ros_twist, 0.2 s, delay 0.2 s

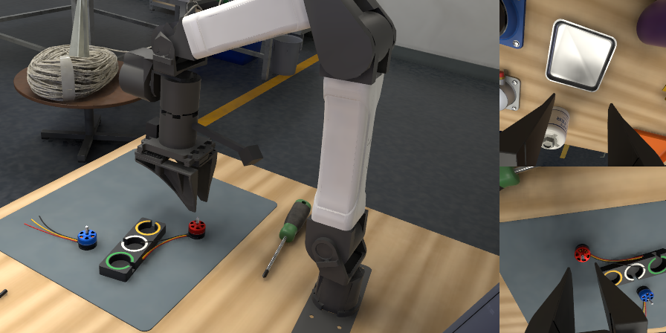R 306 -328 67, 0 2 -100, 2 100 2, 34. L 398 295 127, 2 -1 -100, 0 100 -1, 75. Camera -3 281 515, 31 -82 -49, -91 -40 10

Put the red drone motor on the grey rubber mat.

right_twist: {linear: {x: -0.065, y: 0.007, z: 0.073}, angular: {x: 0.01, y: 0.09, z: 0.01}}
right_gripper: {position: 0.034}
left_twist: {linear: {x: 0.000, y: 0.000, z: 0.000}, angular: {x: 0.00, y: 0.00, z: 0.00}}
left_gripper: {position: 0.075}
